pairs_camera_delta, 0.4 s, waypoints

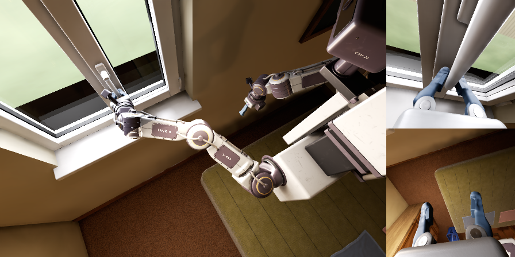R 257 -91 876, 0 39 92, 87 -45 19, 72. L -301 -139 772, -45 -65 61, 87 -46 16, 6. Base. Camera 2161, 0 -39 -92

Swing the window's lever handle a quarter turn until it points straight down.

R: position x=+1 y=+0 z=+0 rotation rx=+0.0 ry=+0.0 rz=+0.0 | L: position x=+5 y=-4 z=+0 rotation rx=+0.2 ry=+0.6 rz=+0.2 grip=+30 | base forward=+0 left=-1 turn_left=-0.1
